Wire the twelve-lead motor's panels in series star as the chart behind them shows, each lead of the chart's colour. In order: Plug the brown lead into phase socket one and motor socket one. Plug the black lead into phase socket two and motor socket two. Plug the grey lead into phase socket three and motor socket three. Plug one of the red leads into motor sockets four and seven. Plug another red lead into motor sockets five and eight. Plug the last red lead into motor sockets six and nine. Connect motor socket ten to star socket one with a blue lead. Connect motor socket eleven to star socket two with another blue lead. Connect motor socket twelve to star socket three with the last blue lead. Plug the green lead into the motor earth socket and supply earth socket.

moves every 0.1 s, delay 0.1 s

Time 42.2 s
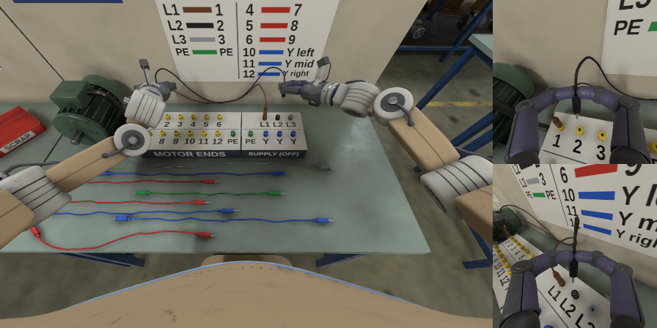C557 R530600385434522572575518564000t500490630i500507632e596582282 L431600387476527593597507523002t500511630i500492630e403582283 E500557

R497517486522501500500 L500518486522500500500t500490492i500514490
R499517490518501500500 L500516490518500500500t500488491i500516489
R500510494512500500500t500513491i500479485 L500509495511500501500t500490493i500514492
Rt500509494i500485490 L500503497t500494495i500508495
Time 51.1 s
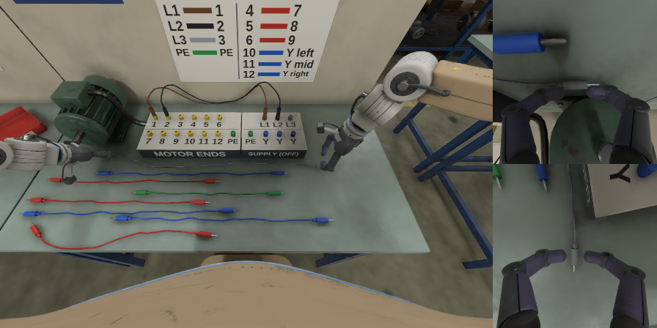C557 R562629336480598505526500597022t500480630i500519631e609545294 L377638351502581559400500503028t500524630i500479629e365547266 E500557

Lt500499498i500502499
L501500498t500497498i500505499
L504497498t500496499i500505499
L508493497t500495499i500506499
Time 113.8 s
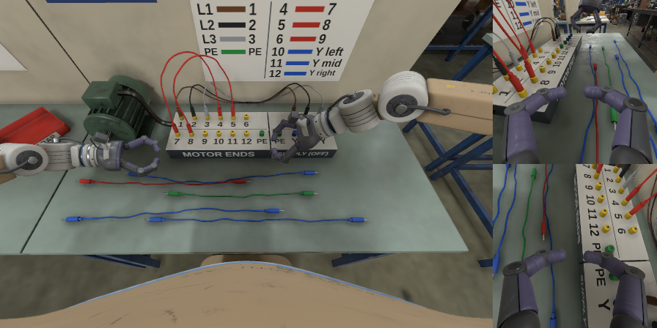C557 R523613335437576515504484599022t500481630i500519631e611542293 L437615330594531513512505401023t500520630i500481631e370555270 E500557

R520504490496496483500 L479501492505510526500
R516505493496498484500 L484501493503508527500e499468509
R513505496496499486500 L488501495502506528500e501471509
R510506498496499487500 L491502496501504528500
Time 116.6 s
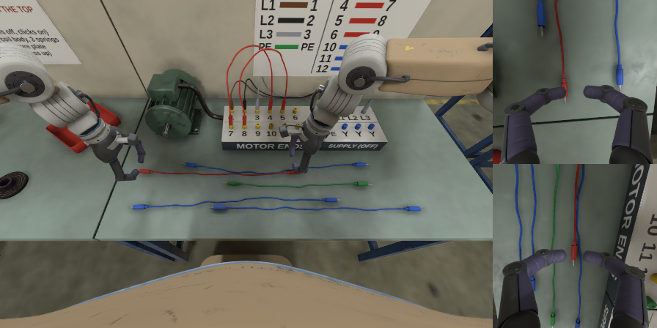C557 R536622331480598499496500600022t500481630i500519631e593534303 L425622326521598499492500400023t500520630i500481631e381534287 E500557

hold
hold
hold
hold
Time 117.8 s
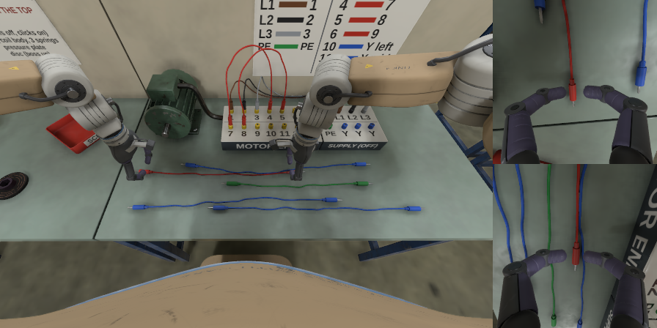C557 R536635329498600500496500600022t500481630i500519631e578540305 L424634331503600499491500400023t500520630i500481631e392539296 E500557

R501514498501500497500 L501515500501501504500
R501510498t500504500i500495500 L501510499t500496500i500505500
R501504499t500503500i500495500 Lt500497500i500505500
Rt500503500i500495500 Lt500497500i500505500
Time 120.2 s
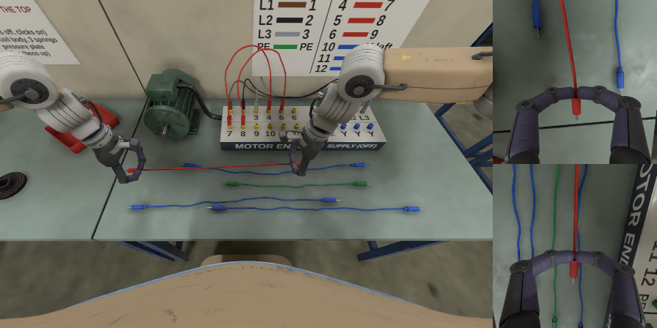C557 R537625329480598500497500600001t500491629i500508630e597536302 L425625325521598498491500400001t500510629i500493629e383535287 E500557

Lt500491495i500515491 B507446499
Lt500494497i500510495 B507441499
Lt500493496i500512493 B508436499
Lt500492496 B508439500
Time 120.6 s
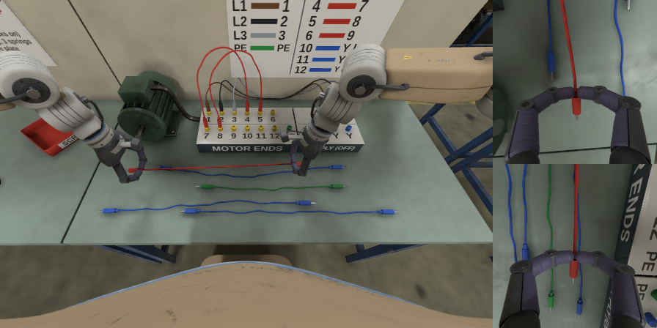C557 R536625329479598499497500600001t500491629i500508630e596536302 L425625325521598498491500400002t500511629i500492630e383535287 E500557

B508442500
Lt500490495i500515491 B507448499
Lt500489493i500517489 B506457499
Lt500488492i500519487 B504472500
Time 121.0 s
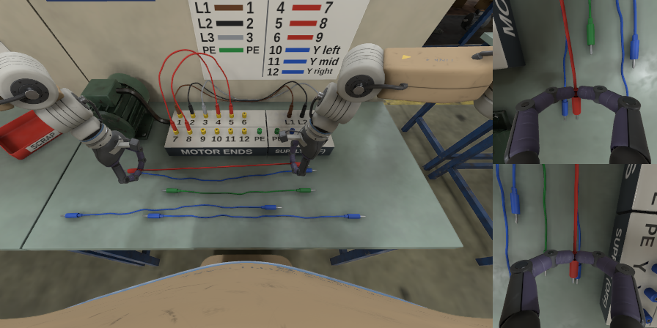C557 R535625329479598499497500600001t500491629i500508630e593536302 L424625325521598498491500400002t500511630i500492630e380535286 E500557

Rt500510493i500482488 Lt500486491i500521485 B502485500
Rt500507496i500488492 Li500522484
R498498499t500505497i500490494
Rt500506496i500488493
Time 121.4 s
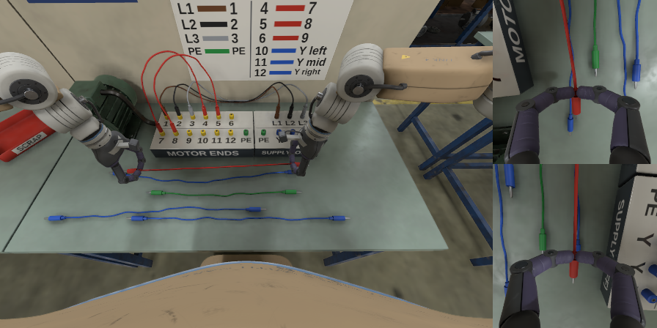C557 R535625329479598499497500600001t500490629i500508630e592536302 L424625325521598498491500400001t500510630i500493630e379535286 E500557

Rt500508495i500486491
Rt500510494i500484490
Rt500511493i500482488
Rt500509494i500485490 Lt500488492i500519487
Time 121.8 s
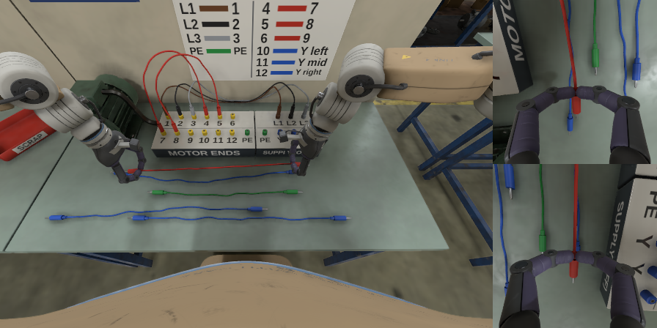C557 R536625329479598499497500600001t500490629i500508630e592536302 L424625325521598498491500400000t500510630i500493631e379535286 E500557

Rt500506497i500490494 Lt500492495i500514491
Lt500493496i500511493
Lt500493496
Rt500506496
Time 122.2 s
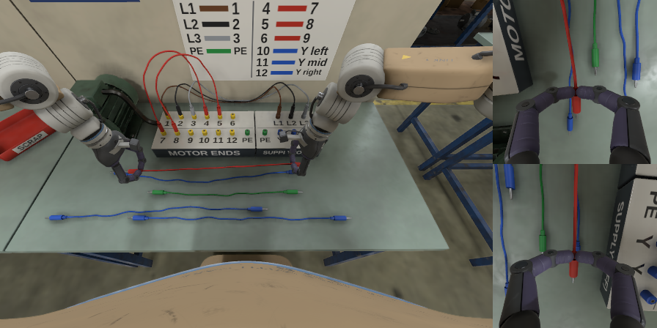C557 R536625329480598499497500600001t500490630i500508630e593536302 L424625325521598498491500400001t500510630i500492631e379535286 E500557

R501498499501499502500 L501497499501500498500
R500495499502498507500 L502495500503501492500
R499492500503496512500 L502492501506503486500
R497489501503495517500 L503489502508503480500i500512492
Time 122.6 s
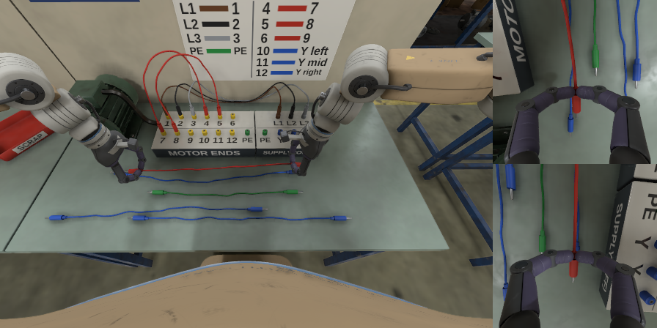C557 R535624329474596501495498600002t500490630i500508630e598537300 L425624325528596501490503401001t500510630i500492631e375536282 E500557

R495487502503494520500 L504487503508503476500i500512493
R493485503503495521500t500507495i500488492 L505485504508502473500t500492495i500513492
R493485504502497521500t500509495i500486491 L505484506507500473500t500490494i500515490
R491484505501498520500t500510493i500484489 L506483507506498472500t500489493i500518488
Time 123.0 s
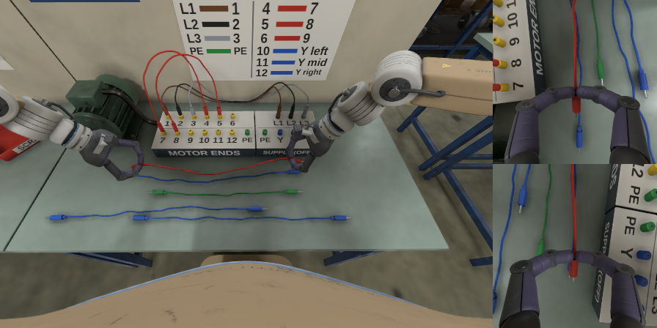C557 R532619331448586502489491599002t500490630i500508630e609541294 L427619327559580509491517402001t500510630i500492631e367540271 E500557

R488483506501499520500t500511492i500482487 L508483509504496471500t500488491i500520486
R486483507500501519500t500509494i500485490 L510482510502494472500t500486490i500521484
R484482509499502519500i500486491 L511481511501492473500i500523483
R481480512499503519500t500507496i500489493 L513480512499489474500
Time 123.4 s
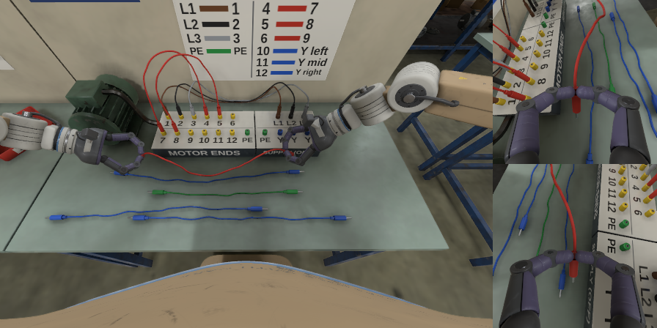C557 R526612334427568503492488599001t500490630i500508630e613547291 L431611332585551516505523403001t500510630i500492631e366547267 E500557

R478480513499504518500t500506496e495512500 L515479513497486475500
R476480515499506516500t500507495 L518479515496484477500
R473479518499508516500t500509495i500486491 L520478517495481479500
R471480522499510516500t500510493i500484489 L521479519495478482500e501516490
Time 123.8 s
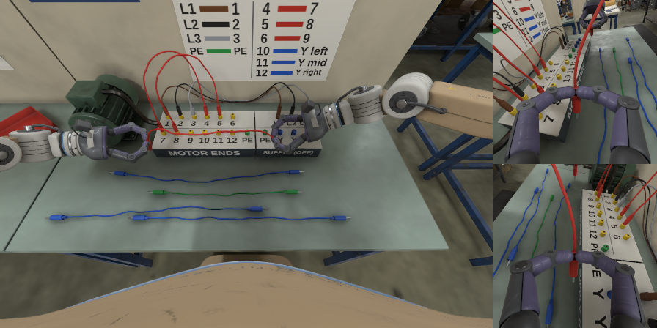C557 R516603341413549507502488599002t500490630i500508630e610552291 L438602339592522532530512405001t500510630i500492631e366556262 E500557

R469481527498512516500t500511492i500482487 L523479521494475485500e502513494
R468484533498515516500t500513491i500480485 L524481522495474488500
R468487537499519516500i500479484 L524486522496475491500
R470492540500523515500 L522493521497477494500
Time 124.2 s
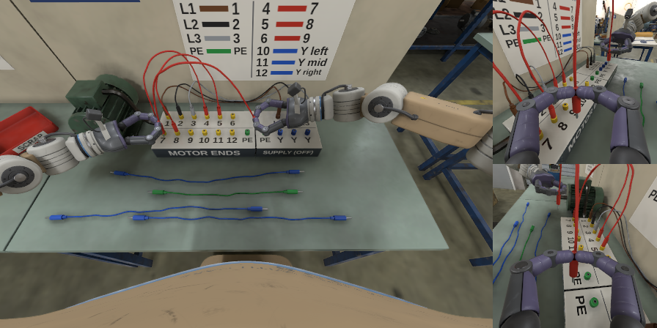C557 R503596354407529522521494597001t500490630i500508630e601562293 L446594348579509561561497421001t500510630i500492631e368561261 E500557

R473497542501525515500 L520498520497478496500
R478503541502526512500 L518504518498477497500
R483507535502525509500 L515508515499476498500
R488509527502521507500 L512510512499473500500e534538512
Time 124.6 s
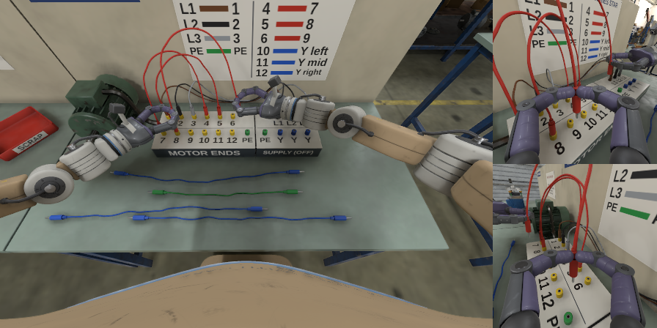C557 R492595372416511553553499585001t500490630i500508630e585575292 L453595358556507582583490444001t500510630i500492631e376573264 E500557

R493510518503516504500 L509509508500472502500e543542511
R496510512503512502500 L508510505501471503500e555546509
R497509508502509502500 L507511504501471504500
R498510506501507501500t500511492i500482487 L506512503502472505500
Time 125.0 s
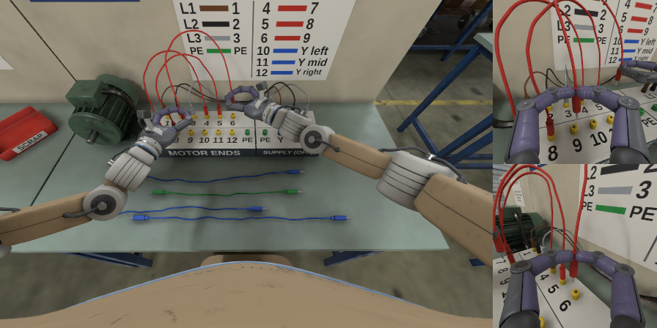C557 R490599381428504569569500572001t500490630i500508630e574580290 L455599362521507598598492480001t500510630i500492631e395590267 E500557

R499511504501506501500t500508495i500487492 L506513502503475505500
R500511502501504501500t500506496i500490493 L505512501503481505500
R500510501 L504510500502487504500e545513496
R500505500500501500500 L503505500501493502500t500487491i500521485
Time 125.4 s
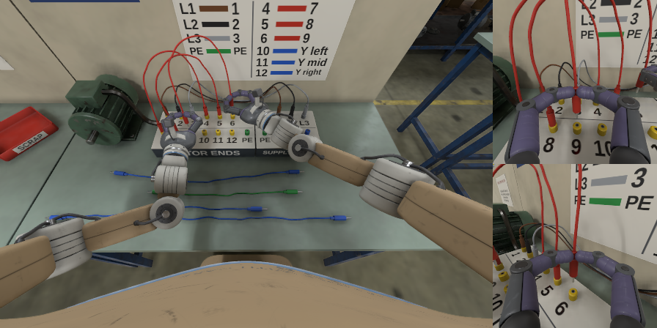C557 R489605383433502574574501567002t500490630i500508630e567582288 L455605363489503599599499511001t500510630i500492631e419600266 E500557

Ri500490494 Lt500489493i500518488
Lt500493495i500512492
L501498499t500493496
hold
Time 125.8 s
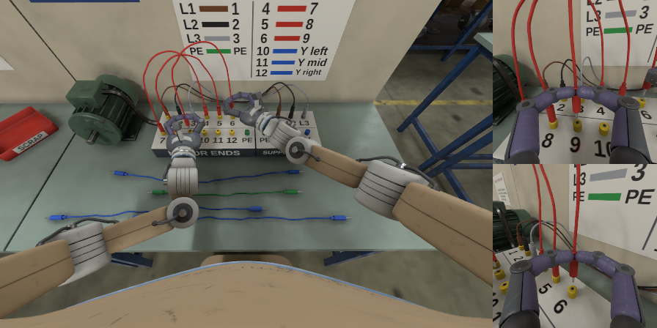C557 R489606383433503575575501567002t500490630i500508630e567583288 L455606363485502599599500515002t500511630i500492631e421600266 E500557

R501498498
hold
hold
hold
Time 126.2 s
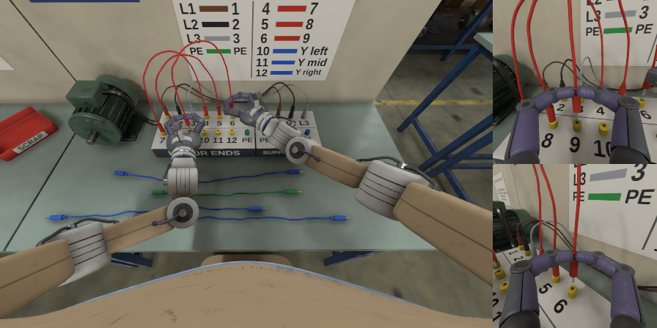C557 R489606383433503575575501567002t500490630i500508630e567583288 L455606363485502599599500515002t500511631i500493631e421600266 E500557

hold
hold
R500501498 L500501499
R501504497500501499500 L500504500e503503496
R501505497 L500505499e504504494
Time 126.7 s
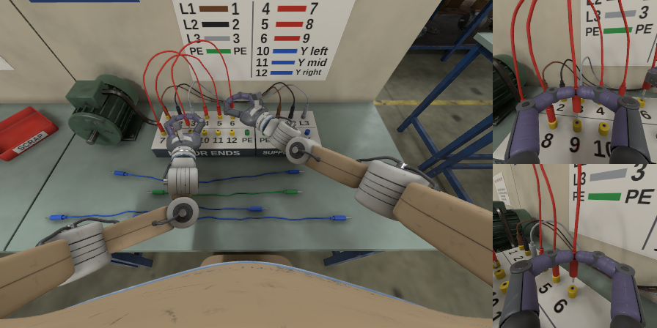C557 R489607383434503575575501566002t500490630i500508630e567583287 L455607363485502599599500515002t500511631i500493631e422601265 E500557

R501505498 L500505498e504503494
R500505498 L500506499
R500505498 L500507499
R501506498 L500506498
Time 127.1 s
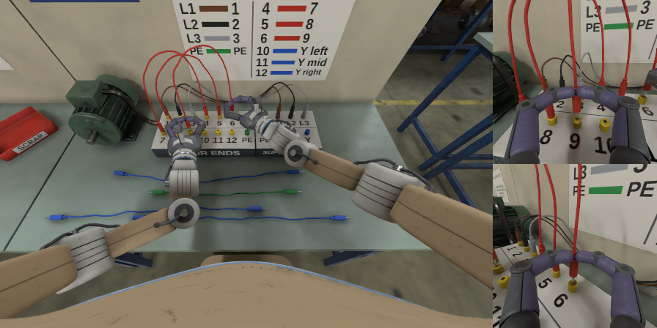C557 R489610383434503575575500566002t500490630i500508630e565584287 L455610364485502599599500515002t500511631i500493631e423602263 E500557

R502507498 L500506498
R501508498 L501508498t500492495i500513492
R501509498t500508495i500488492 L501509499i500512493
R501509498t500507496i500489493 L500509499i500513492
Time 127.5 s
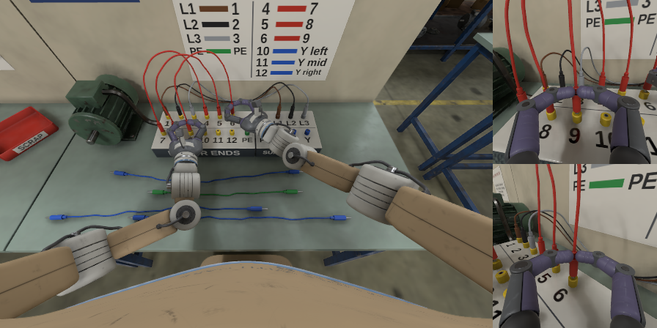C557 R489612383434503575575500566002t500490630i500508630e562584287 L455613364485502599599500515002t500511631i500493631e424602262 E500557

R501511498t500508495i500487491 L499511499499500500500t500490494i500515490
R501508499t500510494i500484490 L500508499t500489493i500517488
Rt500511493i500483488 Lt500488492i500519486
Rt500512491i500481486 Lt500486490i500521484
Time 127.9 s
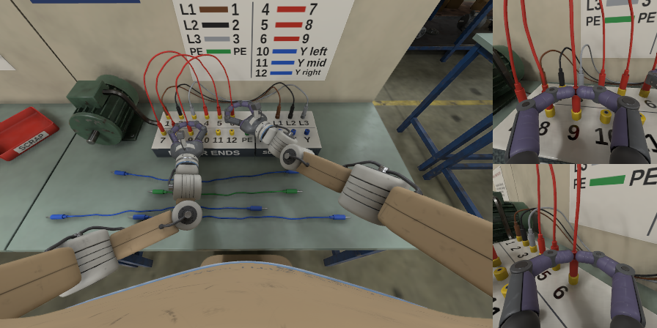C557 R489614384434502575575500566002t500490630i500508630e558583287 L455614365485501599599499515002t500510630i500492632e425602263 E500557

Rt500513490i500479484 Lt500485489i500523482
R501507499499500499500t500510493i500483489 L500507499t500489492i500518487
R501503499t500504498i500494497 L500503499t500496498i500507497
R501499498t500499500i500501500 L500499499t500501500i500499500
R501498498t500497500i500503500 L500498499t500504500i500497500
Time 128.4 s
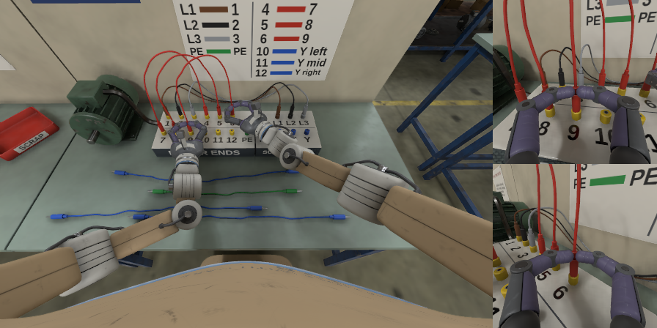C557 R489614384434503575575500566002t500490630i500509630e560584287 L455614364485502599599499515002t500511631i500492632e424602263 E500557

R502498498t500494500i500506500 L500498498499501500500t500506500i500494500
R506497493500498499500t500489501i500511500 L501497491499505498500t500513501i500487499
R510495487499497499500t500489501i500509500e530501502 L502496484498509497500t500509500i500489499
R512493484499495498500t500495500i500505500 L501494481496516495500t500503499i500494499
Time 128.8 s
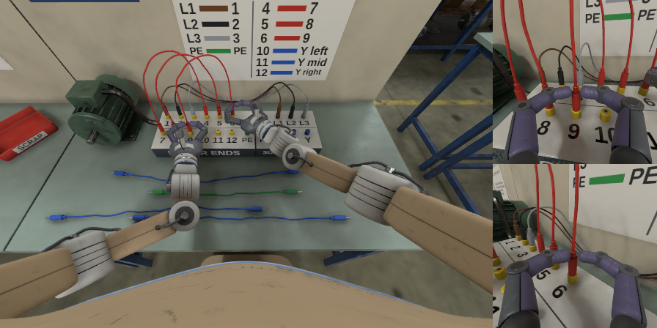C557 R491614381433504574574500567018t500481630i500516630e568585286 L455614361490505599599498510019t500520631i500484631e418602260 E500557

R512494485498493497500t500500499 L501494483495521495500t500498499e439483495
R510495487498491496500 L500495486495525495500i500501500
R509495489498491495500t500502500 L499496488496527495500
R509495489497490494500 L498496489496528495500
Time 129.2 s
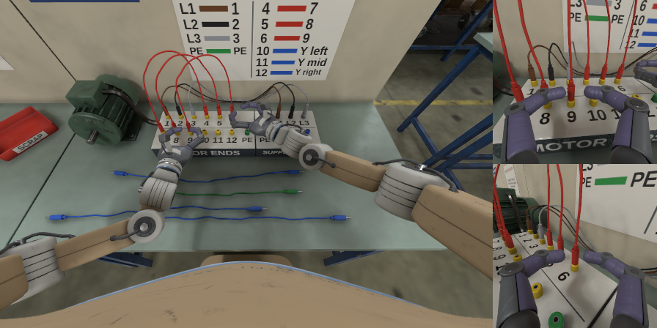C557 R495612376426509567567498574023t500479630i500519630e581582288 L456612355520511597598491481023t500520630i500481631e394593258 E500557

R510494488497490494500 L498496489496529497500
R509495488497489494500 L498496490497529498500
R509495487497488493500 L497497490498528499500
R510495486497488492500 L494497490499528501500
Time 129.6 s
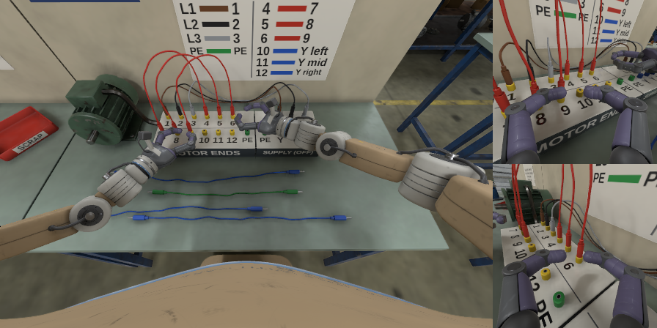C557 R498611371419519555555496583022t500480630i500519630e590575291 L457611351556514581582485445022t500520630i500481631e377578259 E500557

R512495483497487490500 L493497489500529503500
R514496479497486488500 L490497487501529506500
R517496474497484487500 L487498486502527508500
R521498467497483484500 L481499483503525510500
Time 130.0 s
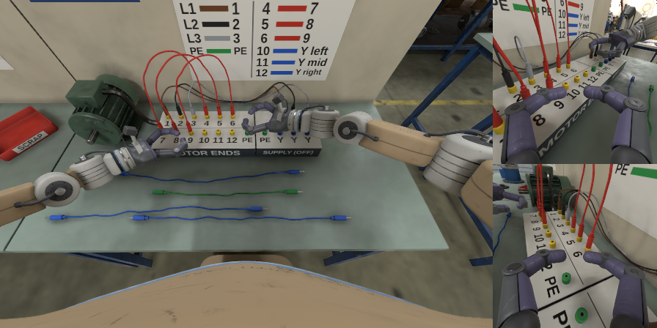C557 R503610363414534538538493592022t500480630i500519630e598565293 L454611345583518554556490418022t500520630i500481631e372568263 E500557

R526499461497483481500e520463506 L474500482504523511500
R530500457497484478500e519460505 L467502480504520513500
R534502457497485477500 L461504480504517515500
R536503462498488477500 L457507480503515517500
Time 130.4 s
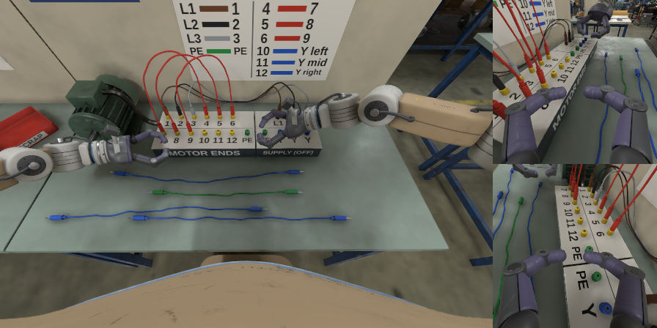C557 R514611346421559517514490598022t500480630i500519630e608551294 L442613337591530528529502404022t500520630i500481631e368558265 E500557

R538503467498490476500 L453508482503514520500
R537503476497493477500 L454508485502512524500e497469510
R533504484497496479500 L460509487501510526500e499471510
R527505490497498481500 L467509490499507528500e500475510
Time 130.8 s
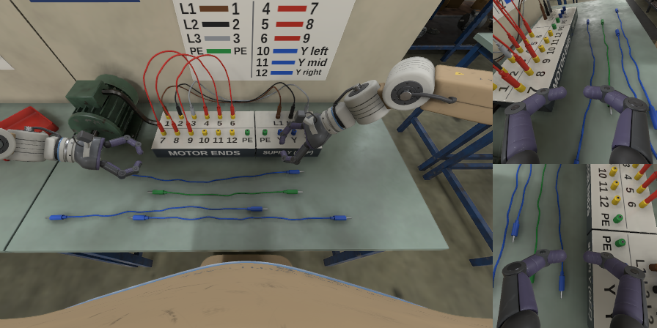C557 R530613334442581507500491600022t500480630i500519630e610540294 L423618330582555514510511401022t500520630i500481631e366546267 E500557

R521506494498500483500 L475509493497505528500
R517508497497501484500 L481509495496503529500
R512508498497502486500 L488509497495501528500
R508508498497503487500 L493509498494499527500
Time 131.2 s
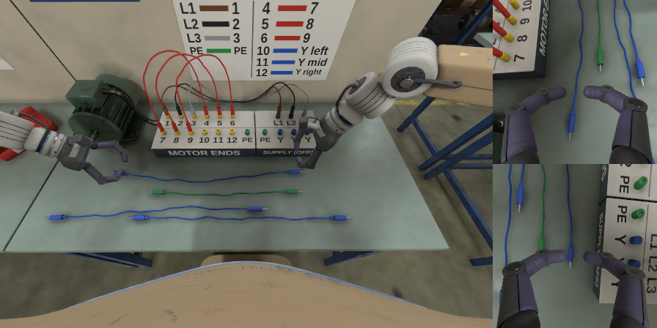C557 R539617332463593503498496600022t500480630i500519630e605535297 L412623326556583507500509400022t500520630i500481631e367540271 E500557

R505508498498503488500 L496508499494497525500
R503507499498502490500 L499506499494497521500
R501506498499502493500 L500504500495497517500
R501503498499501496500 L501502500497498510500
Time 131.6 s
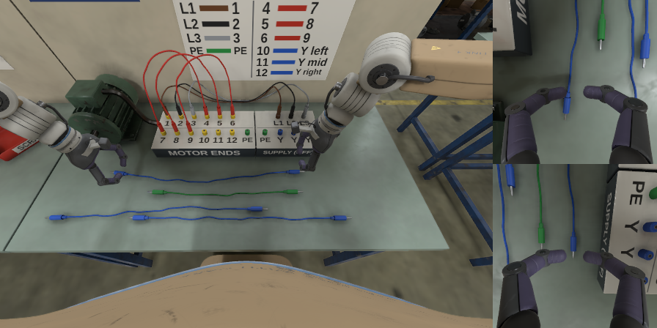C557 R541621331478597501502500600022t500480630i500519630e597534301 L410627326527596501501501400022t500520630i500481631e373538279 E500557

hold
hold
R500498499
hold
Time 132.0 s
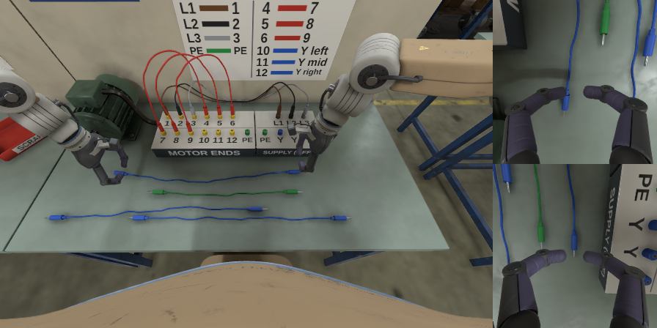C557 R541621331480598500502500600022t500480630i500519630e596534301 L410628326521598500503499400022t500520630i500481631e374538281 E500557

B496505500
B488514500
B480524500
B473532500
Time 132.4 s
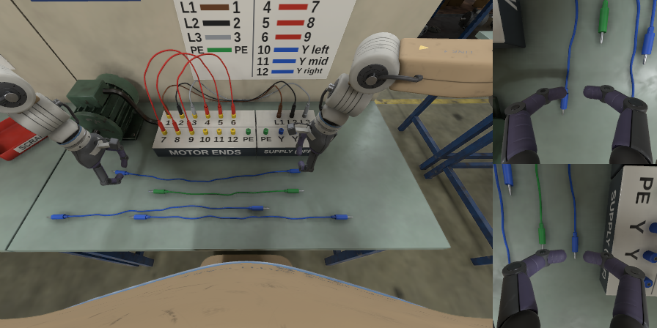C557 R540622330479598500502501600022t500480630i500519630e593534299 L409628325520598500503499400022t500520630i500481631e371538278 E500557

B468538500
B464542500
B463543500
B463543500
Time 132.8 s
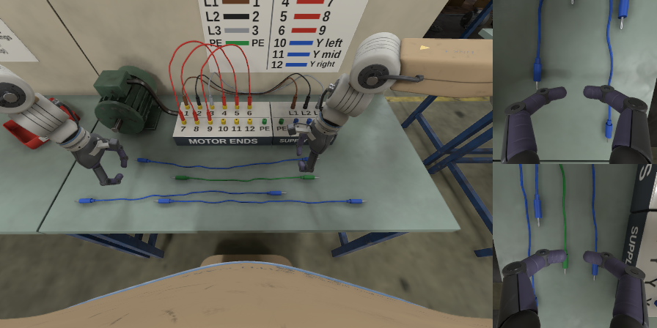C557 R540621331480598500502500600022t500480630i500519630e593534299 L410628326521598500503499400022t500520630i500481631e371538278 E500557

B467538500
B471534500
B479525500
B487516500
